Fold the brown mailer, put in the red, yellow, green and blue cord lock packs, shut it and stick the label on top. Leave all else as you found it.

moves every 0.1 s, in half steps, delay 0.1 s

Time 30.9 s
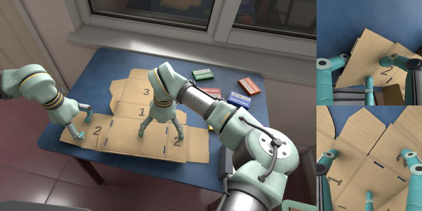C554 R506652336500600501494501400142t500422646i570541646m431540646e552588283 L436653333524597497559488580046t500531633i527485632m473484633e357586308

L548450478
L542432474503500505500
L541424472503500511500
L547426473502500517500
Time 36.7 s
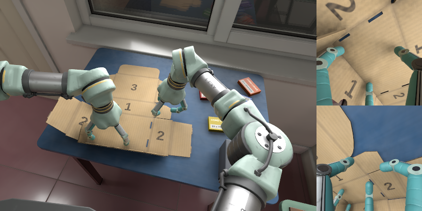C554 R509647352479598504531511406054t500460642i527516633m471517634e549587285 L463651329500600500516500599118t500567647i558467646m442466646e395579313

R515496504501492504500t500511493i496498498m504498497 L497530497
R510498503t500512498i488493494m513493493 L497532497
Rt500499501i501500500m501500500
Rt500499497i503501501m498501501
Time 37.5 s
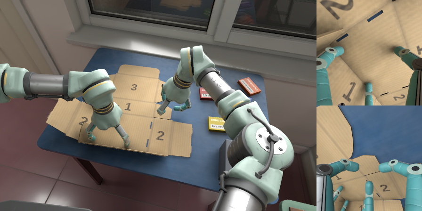C554 R511647353476597503534512407045t500469634i526515632m474515632e549587285 L463651329500600500515500599119t500567647i559466646m442465646e396579313

R498518501502498501500 Li498500502
R498532501 Lm499503502
R497540503 Li498501502
R489536503 Lm498503501
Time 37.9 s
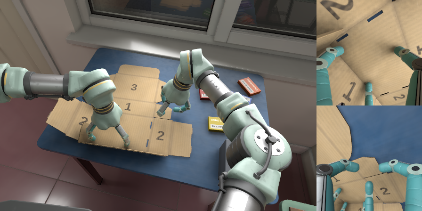C554 R511650353476597504535512407045t500469633i526515632m474515632e549589285 L463651329500600499515501599119t500567647i559466647m442465647e396579313

R472524505 Lm498504501
R467510506
R474500505
R481500501
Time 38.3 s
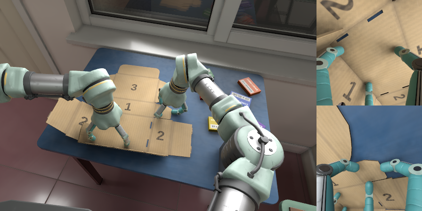C554 R508653354477597504535512407048t500469633i530518633m474515632e547591286 L463651329500600499516501599119t500567647i559466647m443466647e396579313

R487498501
R490494499i495496500
R490490499i494496499 Lm497504500
R490484499i492495499 Li497501501
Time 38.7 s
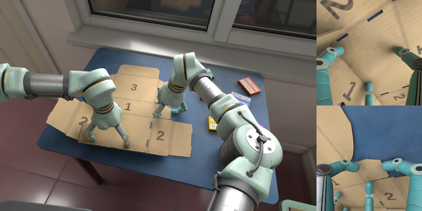C554 R508653354477597504535512407049t500469633i532519634m474515632e547591286 L463651329500600499516501599119t500567647i559466647m443466647e396579313

R487474501i491494498
R483464502i489494497 Lm497505501
R475456501i488493496
R468454504i487492495e484484514 Lm497505501
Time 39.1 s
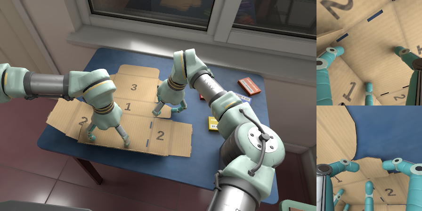C554 R507649354477597504535512407050t500469633i533519635m474515632e547589286 L463651329500600499516501599119t500568647i559466646m442466646e396579313

R462456504i486491495 Lm496505501
R472466503i485491494 Lt500499500
R492482498i485491495
R514496495i487492496
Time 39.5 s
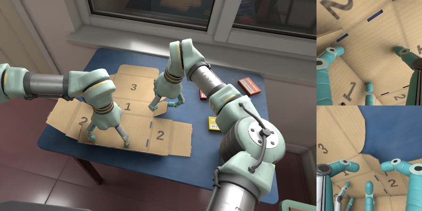C554 R504642354477597504535512407045t500469633i527515631m474515632e545586287 L463651329500600499516501599119t500568646i559466646m442466646e396579313

R526504495
R526504495i497499501
R518500496i505503503
Ri508505504
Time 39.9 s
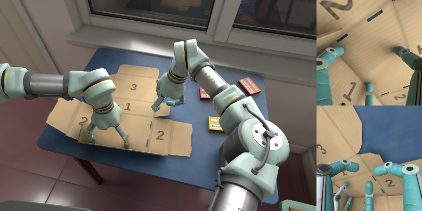C554 R507643354476597504535512407038t500469633i517510629m474515632e547586286 L463651329500600499516501599119t500568646i558466646m442466647e396579313

Ri508505503 Lt500498501
Ri506504502
hold
Li497502502
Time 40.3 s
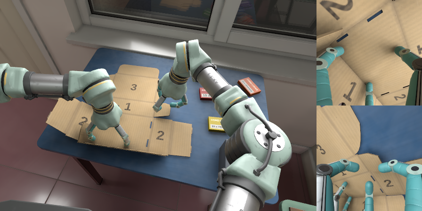C554 R508643353476597504535513407045t500469633i526515632m474515632e548586286 L463651329500600499516501599119t500568647i558466646m442466647e396579313

hold
R499500502
hold
R499500502
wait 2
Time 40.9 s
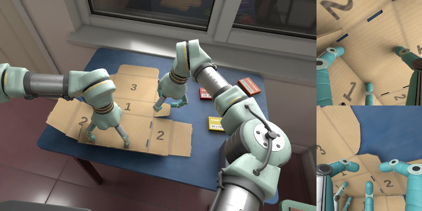C554 R508643354476597504535513407045t500469633i527516633m474515632e548586286 L463651329500600499516501599119t500568647i558466647m442466647e396579313

R506520500 Lt500497500
R513542499 Li497503501
R518560496
R516562496498500501500 Lt500497501
R501544498498500499500
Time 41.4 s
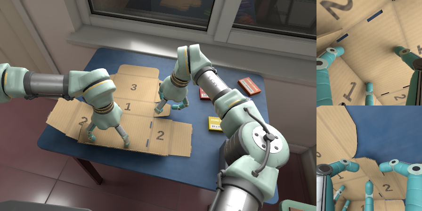C554 R509648354476597504535512407045t500469633i527516633m474515632e548589285 L463651329500600499516501599119t500568646i558466646m442466647e396579313

R483524502
R468508504
R463498507499500496500
R461482506
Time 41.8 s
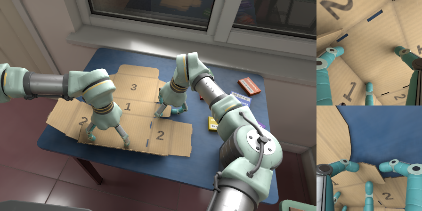C554 R508653354476597503535512407045t500469633i527516633m474515632e546592286 L463651329500600499516501599119t500568647i558466646m442466647e396579313

R457462507500502494500
R447450511501508498500
R432448513501514502500 Lt500496501m496505501
R421462518503524511500
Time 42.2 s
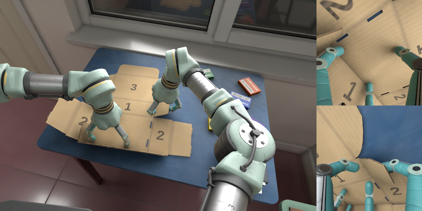C554 R502649355479598503535511407046t500469633i528516633m474515632e543589289 L463651329500600499516501599119t500568647i558466646m442466647e396579313

R414480520504532518500i498499499 Li497504502
R418508521505538520500
R428528520505540518500i498498499
R446540516505534512500
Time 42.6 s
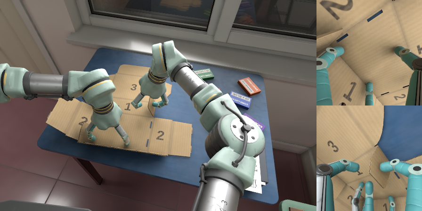C554 R489645358473596509519514403046t500469633i528516633m474515632e539590291 L463651329500600499516501599119t500568647i558466646m442466647e396579313

R463540513504528507500i498499499
R481530507501518502500i498499500
R491514504
R502488501499506498500
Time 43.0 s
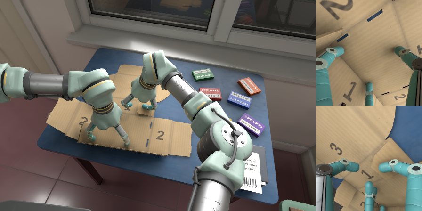C554 R482651360470594516501517401044t500469633i526515632m474515632e536596291 L463651329500600499516501599119t500568647i558466646m442466647e396579313

R508468500497504495500i500501501 Lm496504500
R521440499494506490500i501501501 Lt500495500
R536422495490504483500i501501501
R552414483482504476500i501501501 Lm495505500
